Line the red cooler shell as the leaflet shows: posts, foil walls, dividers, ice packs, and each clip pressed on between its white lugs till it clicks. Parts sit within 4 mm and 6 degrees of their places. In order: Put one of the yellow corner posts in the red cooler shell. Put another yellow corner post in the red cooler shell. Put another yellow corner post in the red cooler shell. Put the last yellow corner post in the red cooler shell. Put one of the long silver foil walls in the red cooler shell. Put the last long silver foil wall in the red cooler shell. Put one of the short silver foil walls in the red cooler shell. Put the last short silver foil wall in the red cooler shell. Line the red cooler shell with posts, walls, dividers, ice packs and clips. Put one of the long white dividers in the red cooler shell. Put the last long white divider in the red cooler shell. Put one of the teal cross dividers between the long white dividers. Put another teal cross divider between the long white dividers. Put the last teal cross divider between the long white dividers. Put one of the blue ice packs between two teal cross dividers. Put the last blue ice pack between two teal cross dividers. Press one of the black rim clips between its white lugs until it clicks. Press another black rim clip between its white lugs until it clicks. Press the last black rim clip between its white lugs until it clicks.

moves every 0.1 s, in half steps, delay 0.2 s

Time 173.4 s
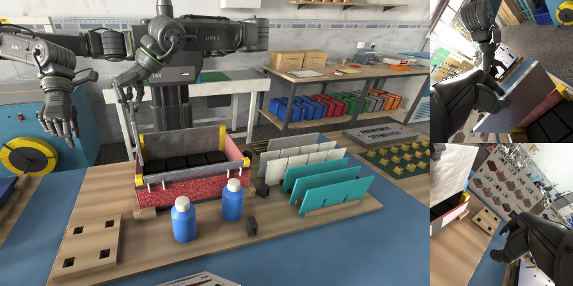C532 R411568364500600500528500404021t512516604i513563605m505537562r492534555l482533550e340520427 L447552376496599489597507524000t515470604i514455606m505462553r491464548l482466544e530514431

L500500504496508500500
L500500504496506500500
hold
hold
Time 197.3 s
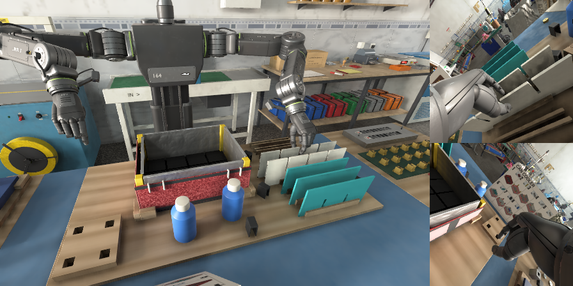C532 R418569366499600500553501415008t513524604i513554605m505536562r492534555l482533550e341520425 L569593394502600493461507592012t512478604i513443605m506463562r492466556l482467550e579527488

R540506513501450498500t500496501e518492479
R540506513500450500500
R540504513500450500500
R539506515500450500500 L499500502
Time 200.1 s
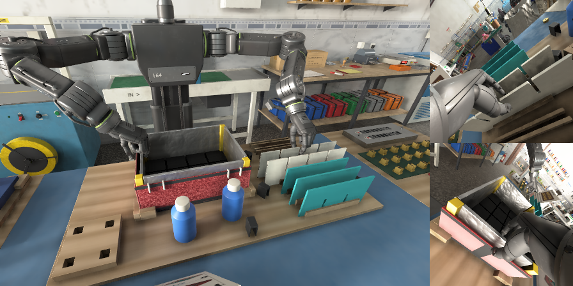C532 R446587374500600500596500528013t513521605i513557605m505536562r492534556l482533550e364527405 L569593394502600493461507592012t512478604i513443605m506463562r492466556l482467550e579527488

R489490500e497498503
R493474501e494490504
R495456502e497480503
R491440501500502500500
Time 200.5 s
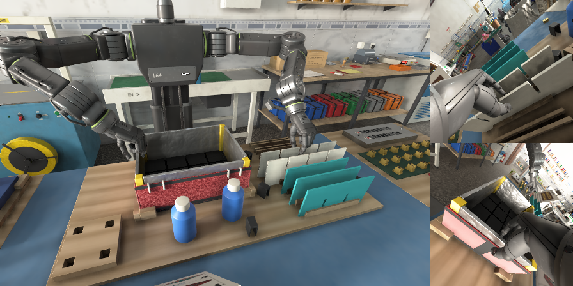C532 R444586374500600500596500528013t513521605i513557605m505536562r492534556l482533550e363527406 L569593394502600493461507592012t512478604i513443605m506463562r492466556l482467550e579527488

R486436498500506500500
R482448497501516498500
R479464498501528498500
R476478496500540500500
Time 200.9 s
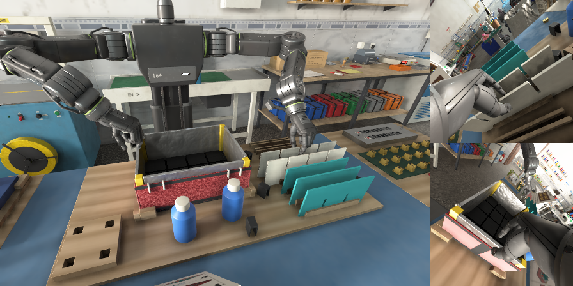C532 R443577373500600500597500526013t513521605i513557605m505536562r492534556l482533550e361524407 L569593394502600493461507592012t512478604i513443605m506463562r492466556l482467550e579527488

R472486495500546500500
R468488493500548500500
R466490492500550500500
R465490491500550500500
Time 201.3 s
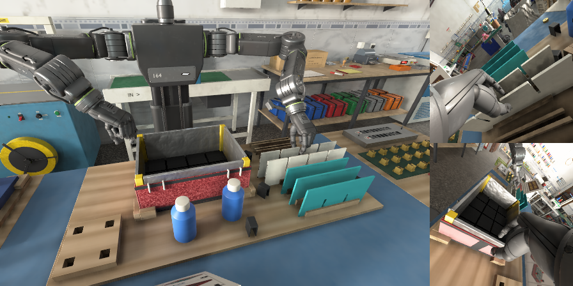C532 R439573372500600500600500505013t513521605i513557605m505536562r492534556l482533550e356522410 L569593394502600493461507592012t512478604i513443605m506463562r492466556l482467550e579527488

R462492492500550500500e467488532
R462492492500550500500
R464492493500550500500
R464492493500550500500
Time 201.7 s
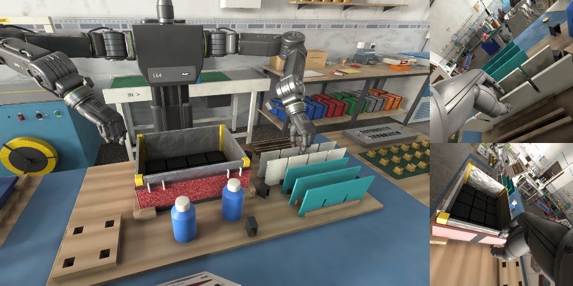C532 R434572371500600500598500480013t513521605i513557605m505536562r492534556l482533550e350520416 L569593394502600493461507592012t512478604i513443605m506463562r492466556l482467550e579527488

R465490491500550500500
R465492491500550500500
R465492491500548500500
R465492491500550500500
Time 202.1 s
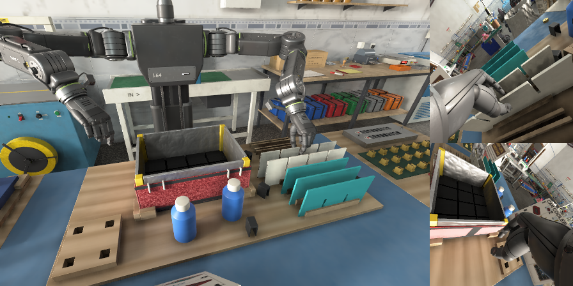C532 R428571369500600500588500453013t513521605i513557605m505536562r492534556l482533550e345519420 L569593394502600493461507592012t512478604i513443605m506463562r492466556l482467550e579527488

R464492493500550500500
R464490493498550499500
R465490491498550499500
R465490491500550500500
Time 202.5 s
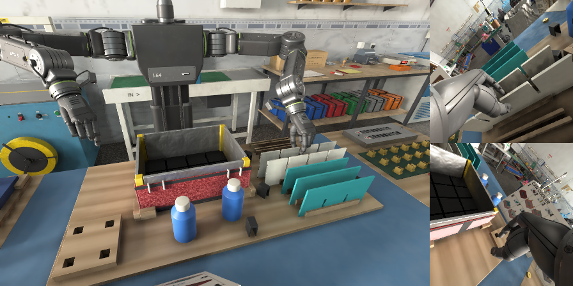C532 R421570367500600501569500428013t513521605i513557605m505536562r492534556l482533550e342520424 L569593394502600493461507592012t512478604i513443605m506463562r492466556l482467550e579527488

R465492491499548502500
R466494492499546502500e498494504
R470494494499540502500e496492505
R476494496500532500500
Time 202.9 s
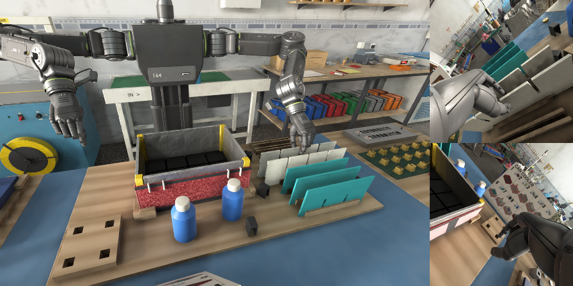C532 R416569366500600500549500413013t513521605i513557605m505536562r492534556l482533550e340520426 L569593394502600493461507592012t512478604i513443605m506463562r492466556l482467550e579527488

R481496498500524500500
R489496500
hold
hold
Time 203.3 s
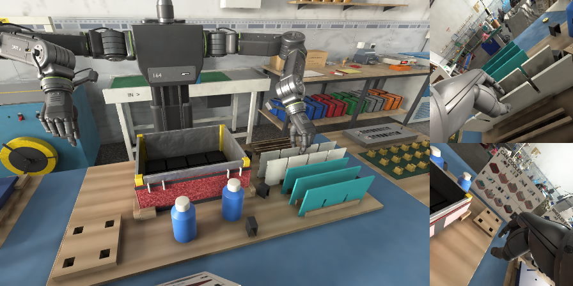C532 R412568364500600500530500405013t513521605i513557605m505536562r492534556l482533550e340520427 L569593394502600493461507592012t512478604i513443605m506463562r492466556l482467550e579527488

hold
hold
hold
R499500502
R497500501
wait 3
R514500508500494500500
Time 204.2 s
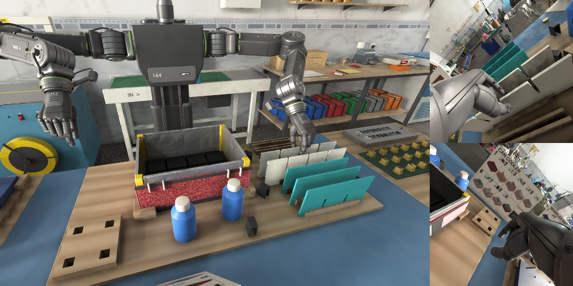C532 R411568364500600500529500404013t513521605i513557605m505536562r492534556l482533550e340520427 L569593394502600493461507592012t512478604i513443605m506463562r492466556l482467550e579527488

R532502512500488500500
R558502518500476500500
R579504523500466500500
R596506530500458500500
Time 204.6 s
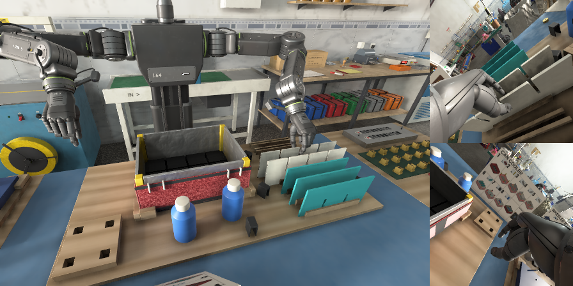C532 R414568365500600500532500405013t513521605i513557605m505536562r492534556l482533550e340519426 L569593394502600493461507592012t512478604i513443605m506463562r492466556l482467550e579527488

R608506533500452500500e551478448
R613506535500450500500
R618506535501450498500
R618506535501450498500
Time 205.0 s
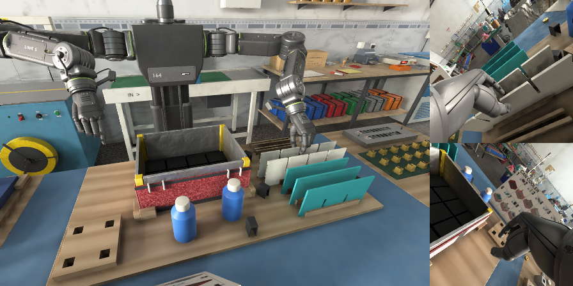C532 R430569369499600500553500416013t513521605i513557605m505536562r492534556l482533550e346517420 L569593394502600493461507592012t512478604i513443605m506463562r492466556l482467550e579527488

R618506535501448498500
R618506535499448497500e579488447
R618506535499448497500e585490449
R618506535499450497500e592490452
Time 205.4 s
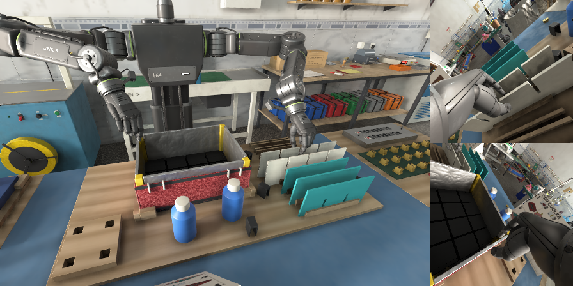C532 R446570374499600500573501431013t513521605i513557605m505536562r492534556l482533550e358515410 L569593394502600493461507592012t512478604i513443605m506463562r492466556l482467550e579527488

R616506534501450498500
R616506534500450500500
R616506534501448498500
R618506535499448497500
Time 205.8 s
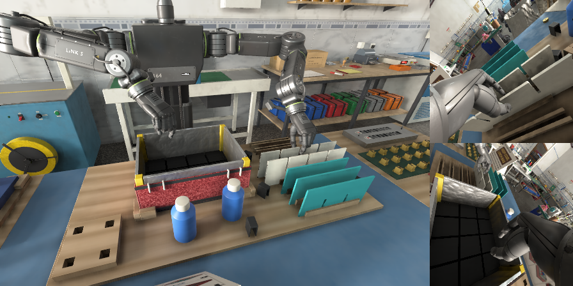C532 R468572381499600500591501458013t513521605i513557605m505536562r492534556l482533550e372513402 L569593394502600493461507592012t512478604i513443605m506463562r492466556l482467550e579527488

R618506535499450497500e609520473
R618506535499450497500e613524479
R616504534499450497500
R615506536501450498500
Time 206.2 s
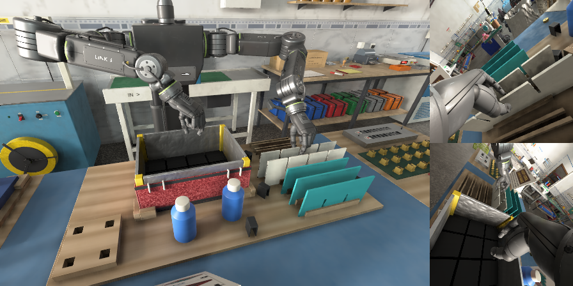C532 R487573386499600500599501486013t513521605i513557605m505536562r492534556l482533550e389515397 L569593394502600493461507592012t512478604i513443605m506463562r492466556l482467550e579527488

R611506535499450497500
R596510530501456498500
R577518524499462497500
R549536517499476497500
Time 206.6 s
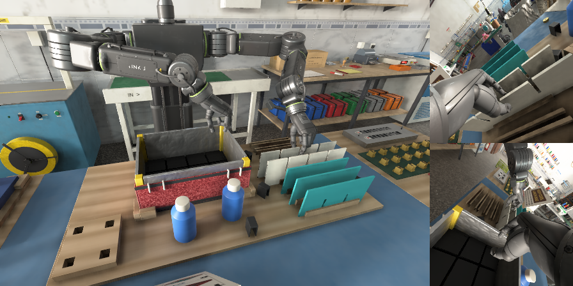C532 R506574392499600500599501514013t513521605i513557605m505536562r492534556l482533550e408521395 L569593394502600493461507592012t512478604i513443605m506463562r492466556l482467550e579527488

R530554511e543538507
R513562506e524534506
R505556504e518530503
R503538503
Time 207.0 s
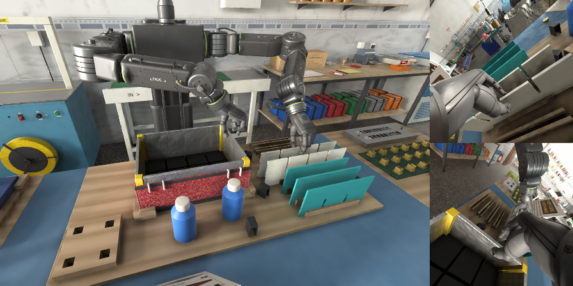C532 R515581394500600500596500527013t513521605i513557605m505536562r492534556l482533550e420527397 L569593394502600493461507592012t512478604i513443605m506463562r492466556l482467550e579527488

R507522505
R509506504
R511500505500500500500
R509498504
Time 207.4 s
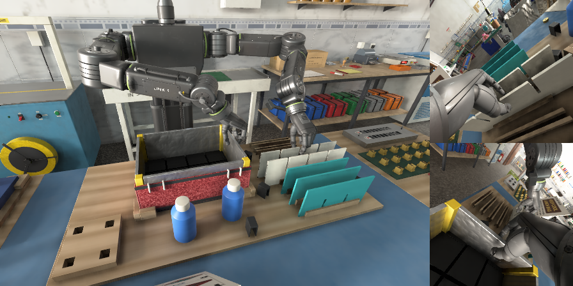C532 R516587395500600500596500527013t513521605i513557605m505536562r492534556l482533550e422531397 L569593394502600493461507592012t512478604i513443605m506463562r492466556l482467550e579527488

R508492506
R505476504
R501458503
R491442501
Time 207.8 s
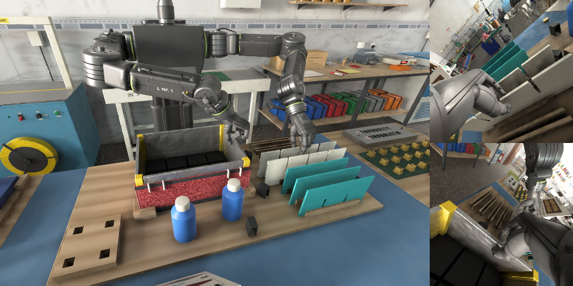C532 R518587395500600500596500528013t513521605i513557605m505536562r492534556l482533550e424532398 L569593394502600493461507592012t512478604i513443605m506463562r492466556l482467550e579527488

R479434498500504500500
R462444492500514500500e460456492
R441460486500526500500
R415476479500536500500
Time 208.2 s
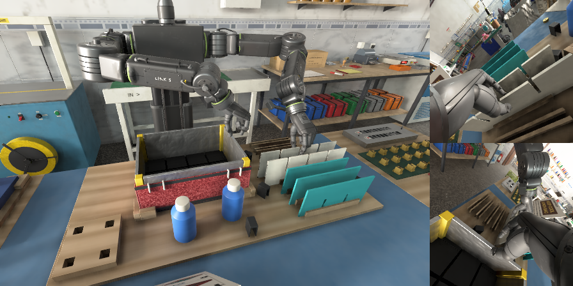C532 R517578395500600500596500526013t513521605i513557605m505536562r492534556l482533550e423528398 L569593394502600493461507592012t512478604i513443605m506463562r492466556l482467550e579527488

R395484475500544500500
R382488471500548500500e385454499
R378490470502550501500e387458506
R376492469502550501500e388464513
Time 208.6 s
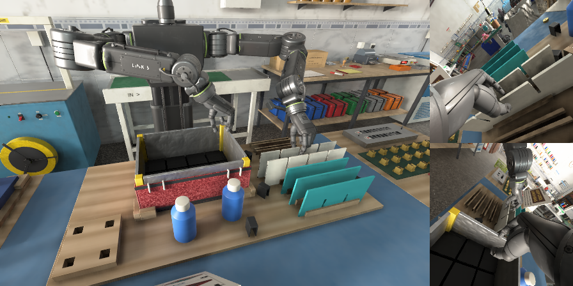C532 R506574392500600499600500510013t513521605i513557605m505536562r492534556l482533550e410520396 L569593394502600493461507592012t512478604i513443605m506463562r492466556l482467550e579527488

R378492470502550501500e392472519
R376492469500550500500e391478525
R376492469500550500500e393486531
R376492469500550500500e396490536
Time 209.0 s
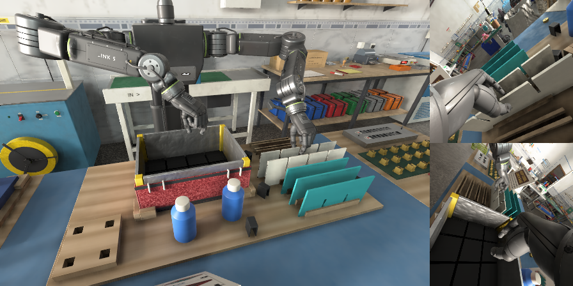C532 R487572386500600500598500481013t513521605i513557605m505536562r492534556l482533550e391513397 L569593394502600493461507592012t512478604i513443605m506463562r492466556l482467550e579527488

R376492469502550501500e400496540
R376494469501552503500e408500543
R376492469501552503500e410506547
R376494469499552502500e416512549
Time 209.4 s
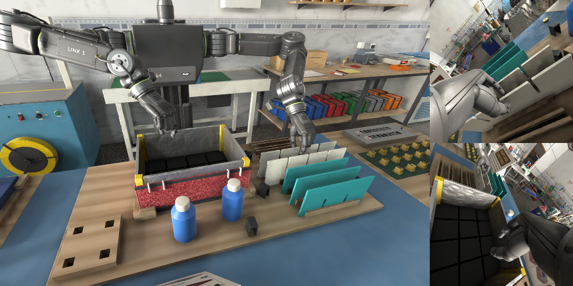C532 R465571380501600500587499451013t513521605i513557605m505536562r492534556l482533550e373511402 L569593394502600493461507592012t512478604i513443605m506463562r492466556l482467550e579527488

R377492467499550502500e419512552
R377494467499550502500e427514554
R377492467501552503500e431516555
R376492469501552503500e437518556
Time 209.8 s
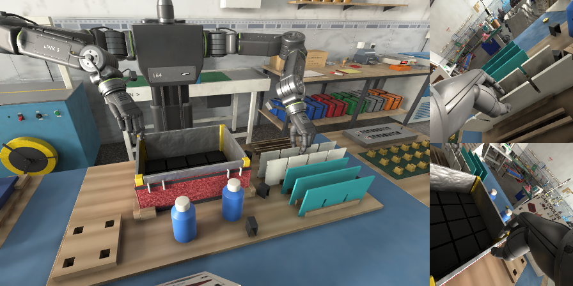C532 R445570374501600500570499429013t513521605i513557605m505536562r492534556l482533550e358513410 L569593394502600493461507592012t512478604i513443605m506463562r492466556l482467550e579527488

R379492468501552503500e445518553
R384494470499548502500e453520549
R396494473499542502500e462518543
R417496480499534502500
